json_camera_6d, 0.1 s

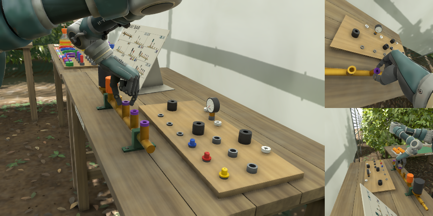R -105 -21 841, -2 94 34, 100 3 0, 11, tips 15 28 124, 15 62 126, 7 45 63, -10 43 56, -22 41 51. Base. Camera 369, 4 -94 -34
{"arm": {"position": [-0.105, -0.021, 0.841], "rotation": [0.013, -0.343, 0.939, 1.000, 0.027, -0.004], "gripper": 0.011, "thumb": [0.015, 0.028, 0.124], "index": [0.015, 0.062, 0.126], "middle": [0.007, 0.045, 0.063], "ring": [-0.010, 0.043, 0.056], "little": [-0.022, 0.041, 0.051]}, "base": [0.000, 0.000, 0.000]}

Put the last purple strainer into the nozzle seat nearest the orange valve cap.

{"arm": {"position": [-0.105, -0.022, 0.840], "rotation": [0.014, -0.343, 0.939, 1.000, 0.027, -0.004], "gripper": 0.014, "thumb": [0.015, 0.026, 0.124], "index": [0.015, 0.064, 0.126], "middle": [0.007, 0.045, 0.063], "ring": [-0.011, 0.043, 0.055], "little": [-0.021, 0.041, 0.051]}, "base": [0.000, 0.000, 0.000]}
